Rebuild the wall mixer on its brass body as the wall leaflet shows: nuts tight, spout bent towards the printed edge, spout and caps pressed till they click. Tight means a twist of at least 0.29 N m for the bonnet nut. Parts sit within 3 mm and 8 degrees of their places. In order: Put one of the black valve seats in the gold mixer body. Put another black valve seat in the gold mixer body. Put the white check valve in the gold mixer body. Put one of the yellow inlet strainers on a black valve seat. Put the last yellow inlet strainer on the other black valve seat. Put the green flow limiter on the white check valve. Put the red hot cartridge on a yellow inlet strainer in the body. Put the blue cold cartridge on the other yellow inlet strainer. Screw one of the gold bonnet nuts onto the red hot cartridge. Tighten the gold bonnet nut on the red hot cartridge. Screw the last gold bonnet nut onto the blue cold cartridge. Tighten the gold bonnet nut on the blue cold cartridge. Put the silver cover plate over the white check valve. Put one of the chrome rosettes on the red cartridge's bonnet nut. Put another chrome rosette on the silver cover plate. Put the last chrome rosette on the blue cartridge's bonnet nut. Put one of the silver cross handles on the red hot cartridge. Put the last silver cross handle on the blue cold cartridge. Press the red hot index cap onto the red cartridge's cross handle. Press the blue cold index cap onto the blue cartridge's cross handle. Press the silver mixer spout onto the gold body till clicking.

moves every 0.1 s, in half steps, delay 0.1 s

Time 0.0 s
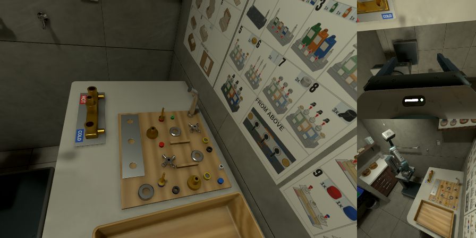C544 R414575305500600501528501404110e331508331

hold
B500500497
B500500488
B500500475
R500500498 B500500461
B500500450
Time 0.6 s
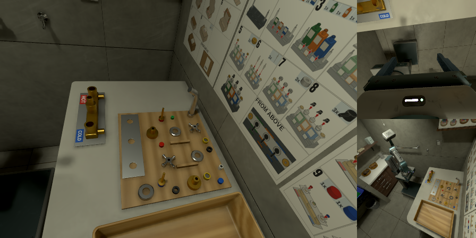C544 R413575299500600501522501403110e331508329

B500500441
R500500498 B500500433
B500500427
B500500422
B500500419
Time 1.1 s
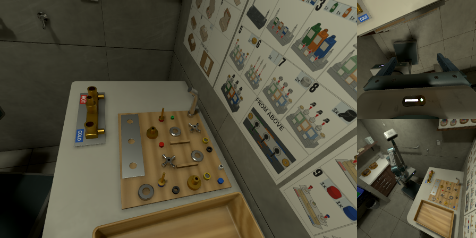C544 R402575273500600501498501400110e330508323

B500500419
B500500420
B500500424
B500500430
B500500438
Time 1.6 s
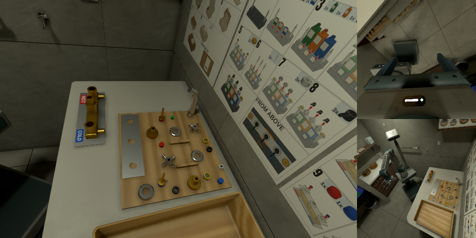C544 R382575248500600501470501405110e326508316

B500500447
B500500457
B500500469
R501500502 B500500482
B502500493
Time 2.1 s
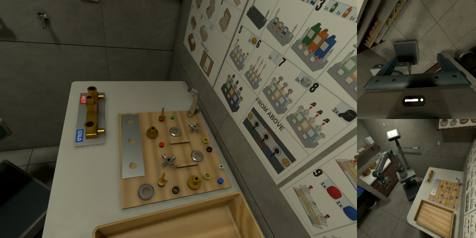C544 R369575237500600501457501410110e324508313

B511500494
R501500502 B526500488
B541499479
B552499473
B556498471
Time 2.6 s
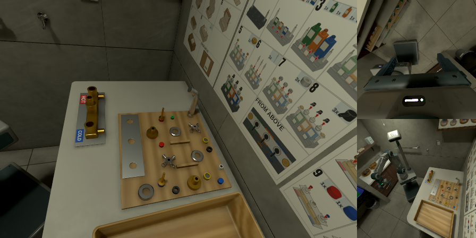C544 R380575225500600501451501413110e337508305

R500500497 B554499473
B547499477
B534499484
B517500490
R496498504 B505500503
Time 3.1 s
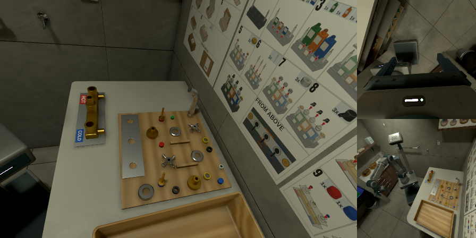C544 R389575212500600501445501416110e353508292

B502500517
B506500531
R504502498 B510500544
R503500500 B513500555
B514501565
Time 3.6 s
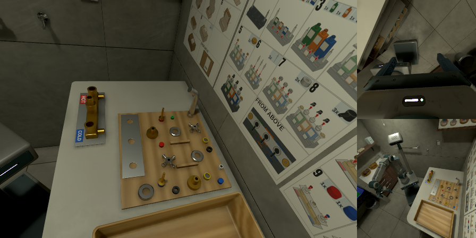C544 R403575217500600501456501410110e359508293

R501500502 B516501572
R503500500 B518501577
B518501579
B518501579
B517501576
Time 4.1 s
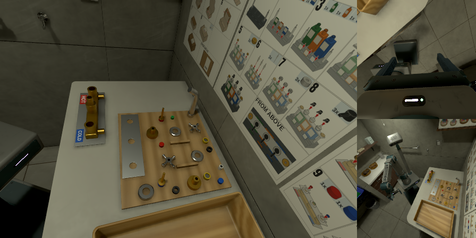C544 R435575236500600501482501402110e371508296

B516501569
B514501561
B511501550
B508501537
R498500499 B505500523
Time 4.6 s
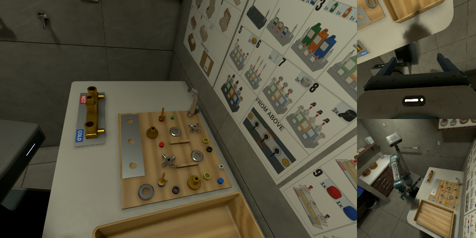C544 R455575255500600501502501400110e380508301

B503500510
R497500497 B504500511
B509500526
R502500502 B516501546
B520501559
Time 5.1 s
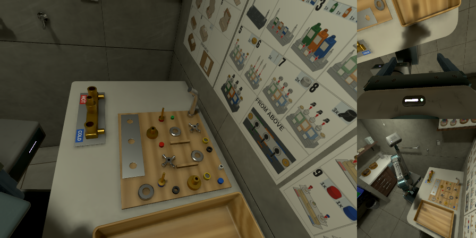C544 R462575263500600501511501401110e384508303

R503500504 B521501562
B519501556
B515501545
B509501527
R498500498
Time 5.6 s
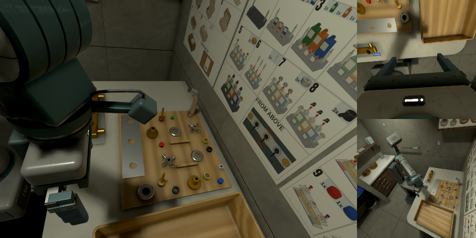C544 R478575285499600501529501404110e393508310

R498500496
hold
hold
hold
hold
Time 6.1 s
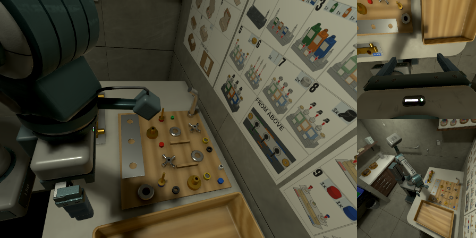C544 R477575284500600501528501404110e393508310

R512510506500500500495 B500500500
R528524513500500500485
R547538522
R559548528500500500487
R573560535
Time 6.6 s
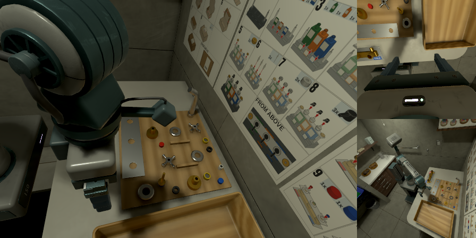C544 R487584289499600501528501404082e401510309

R583570539498500498486
R586574541
R586574543500500498486
R588572543
R588574543500500500489
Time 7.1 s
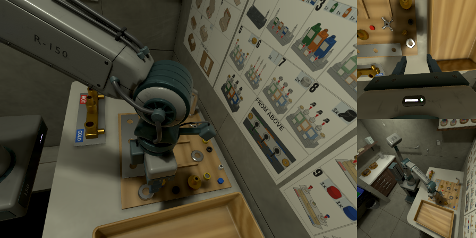C544 R508601300500600501528501404054e424517308

R581578539
R571582533498500498497
R549580522
R530574513
R514558505
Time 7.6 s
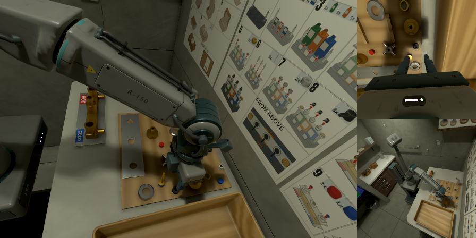C544 R523624308499600500528500404040e442529310

R506540502
R500520500
hold
hold
hold
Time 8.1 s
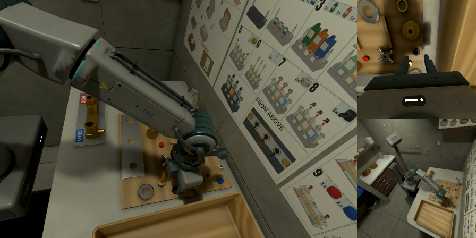C544 R524627308500600500528500404040e444531310

R502518500502498500500
R504536500
R504544500
R502538500
R500528500
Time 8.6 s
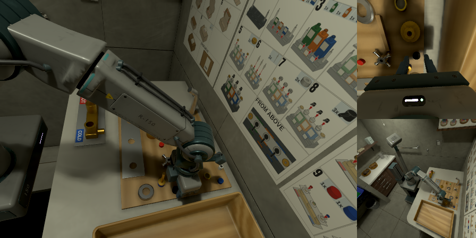C544 R524635308500600501529501404040e447534310

R500518498
hold
R498502500
R498500500500500500479
hold
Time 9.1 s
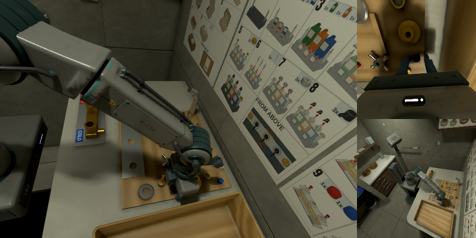C544 R524638307500600501529501404022e448534310

hold
hold
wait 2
R500480502
R500458502
R496430506
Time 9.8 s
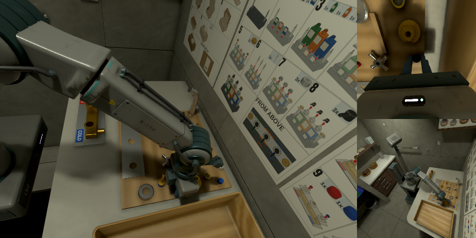C544 R524634308500600501529501404022e446533310

R487414514
R469404531
R450408550
R433432569
R421462585502502502500
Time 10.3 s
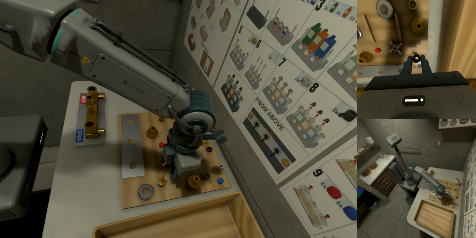C544 R516613315500600500529500404022e432522314

R414488591
R412502593
R412508593
R412510593
R410510595
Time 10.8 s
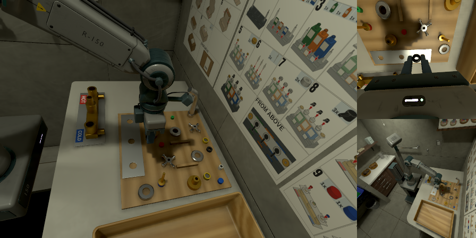C544 R491611342500600501528501404022e415514320

R412510595
R412510593502498500500
R412510593
R410508593
R412508595
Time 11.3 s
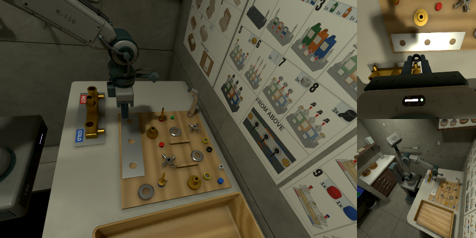C544 R470614364500600501529501404022e403510324

R412510595
R412510595
R412510593
R415510589
R425508579
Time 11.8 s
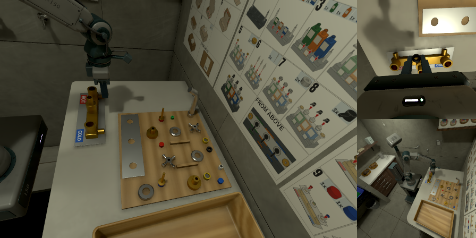C544 R446616388500600501529501404022e400510330

R437506568
R454506550
R469504533
R483502515
hold
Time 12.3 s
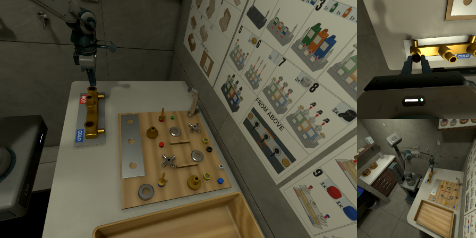C544 R433618402500600501529501404022e400511334

hold
R502500500
R500502500
R496512496
R492524492498500502500
R494528494
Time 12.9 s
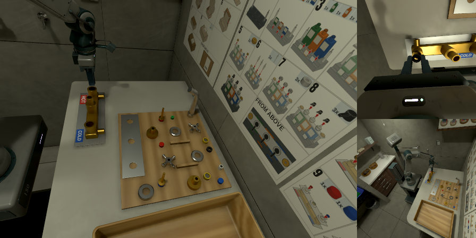C544 R432619401499600501529501404022e401512335

R498526498
R500518500
R500512500
hold
hold
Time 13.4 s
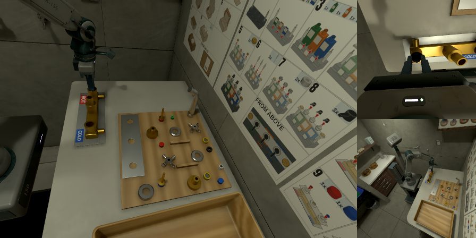C544 R432624401499600500529500404023e402513337

R502502498
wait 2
R502502500
hold
R502502502
R500502502
hold
R498502502
R498502500
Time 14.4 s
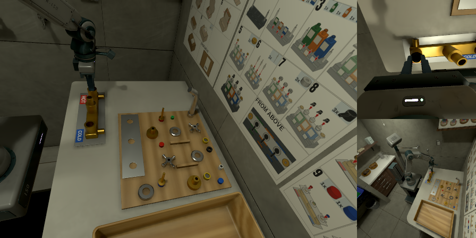C544 R432624401499600500528500404022e402513337

hold
R500502498
hold
R502502498498500500500
hold
hold
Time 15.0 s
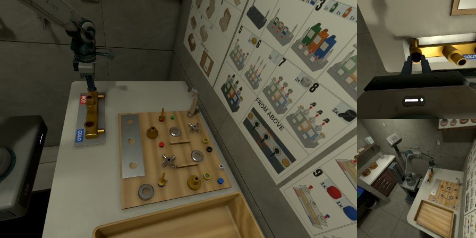C544 R432625401499600499528500404022e403513337

R500498502
hold
hold
R500500500
R500500500500500500511
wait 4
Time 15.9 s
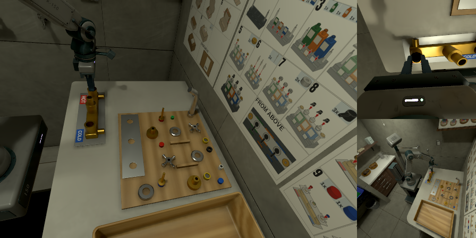C544 R432625401499600499528500404034e403513337

hold
R502498498
R508486496
R520476491
R547482478502500498500
